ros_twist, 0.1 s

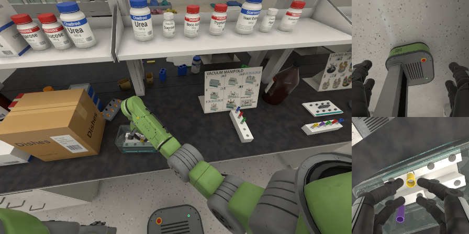R 513 117 1016, 1 1 -100, 45 89 1, 22, tips 18 -19 147, 18 19 147, -18 18 147, -18 -18 147. L 98 436 694, -7 -28 -96, 97 -26 0, 126, tips 18 74 147, 18 -74 147, -18 -74 147, -18 74 147. Base. Head -8 51. Camera 107 -8 1681, 62 -9 -78, -14 -99 0

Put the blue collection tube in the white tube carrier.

right_twist: {linear: {x: 0.000, y: 0.001, z: 0.021}, angular: {x: 0.00, y: 0.00, z: 0.00}}
right_gripper: {position: 0.021}
right_thumb: {thumb_x: 0.000, thumb_y: 0.000, thumb_z: 0.000}
right_index: {index_x: 0.000, index_y: 0.000, index_z: 0.000}
right_middle: {middle_x: 0.000, middle_y: 0.000, middle_z: 0.000}
right_ring: {ring_x: 0.000, ring_y: 0.000, ring_z: 0.000}
left_twist: {linear: {x: 0.000, y: 0.000, z: 0.000}, angular: {x: 0.00, y: 0.00, z: 0.00}}
left_gripper: {position: 0.126}
left_thumb: {thumb_x: 0.000, thumb_y: 0.000, thumb_z: 0.000}
left_index: {index_x: 0.000, index_y: 0.000, index_z: 0.000}
left_middle: {middle_x: 0.000, middle_y: 0.000, middle_z: 0.000}
left_ring: {ring_x: 0.000, ring_y: 0.000, ring_z: 0.000}
cmd_vel: {linear: {x: 0.000, y: 0.000}, angular: {z: 0.00}}
head: {pan: 0.00, tilt: 0.00}
